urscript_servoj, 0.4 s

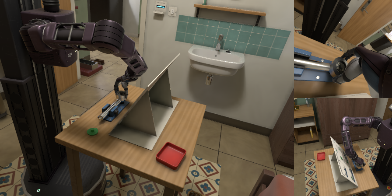R joints 104 20 -131 103 -35 46 83, 358 -2 863, 0 -1 -100, -77 64 0, 61, tips 13 3 105, 20 77 106, 5 77 105, -8 34 55, -18 33 50. Torso joints 633. Base. Camera 541 -871 1356, -5 87 -50, 99 11 9
servoj([1.8148, 0.3518, -2.2840, 1.8053, -0.6110, 0.8072, 1.4541])
rq_move(63)
set_thumb([0.013, 0.003, 0.105])
set_index([0.020, 0.077, 0.106])
set_middle([0.005, 0.077, 0.105])
set_ring([-0.008, 0.034, 0.055])
set_little([-0.018, 0.033, 0.050])
set_torso([0.633])
set_base([0.000, 0.000, 0.0000])

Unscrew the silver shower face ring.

servoj([1.8902, 0.4173, -2.3869, 1.9619, -0.5896, 0.4710, 1.7249])
rq_move(88)
set_thumb([0.013, 0.006, 0.105])
set_index([0.020, 0.073, 0.105])
set_middle([0.005, 0.072, 0.105])
set_ring([-0.008, 0.033, 0.056])
